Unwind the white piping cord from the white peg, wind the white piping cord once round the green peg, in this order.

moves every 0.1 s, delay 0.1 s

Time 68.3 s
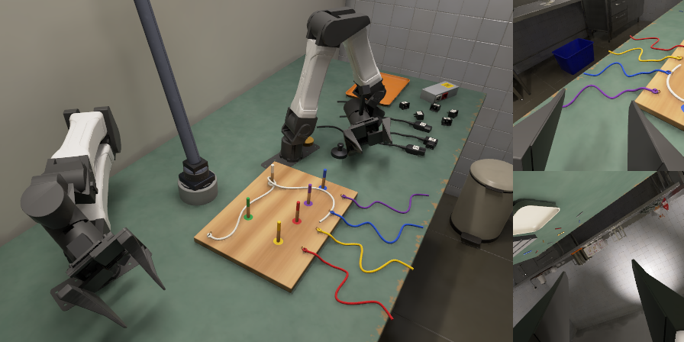C536 R454632338573535441568463563075 L577633455517525405404525490075

hold
L498500498501502497500
L494499494503506493496
L490498491505511487500
L488498489507516480496
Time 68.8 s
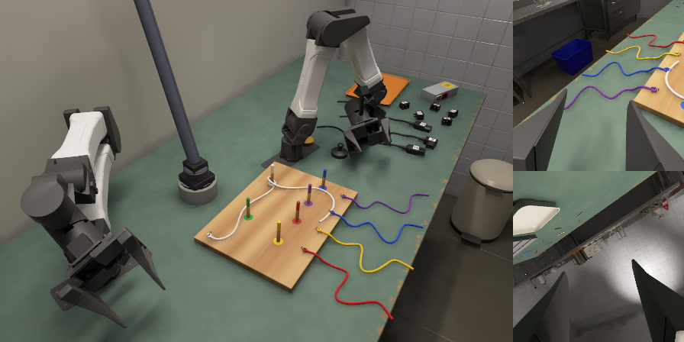C536 R454632338573535441568463563075 L575633453512527405406533498071

L487498488507519476500
L487499488507521474495
L488500489506521473500
L489500490506522473496
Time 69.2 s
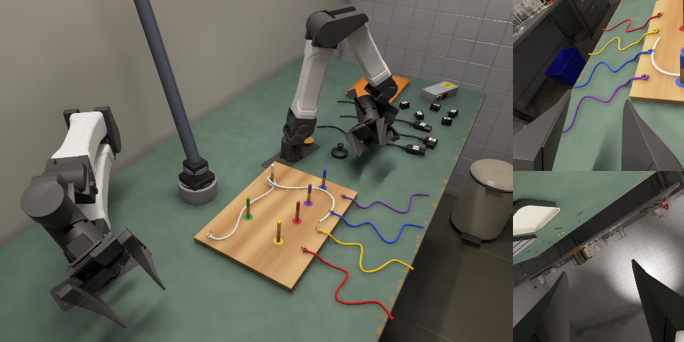C536 R454632338573535441568463563075 L570633448496534406426562526062

L490500490505522473500
L490500491503523473497
L490500491502523473500
L490500491501523473496
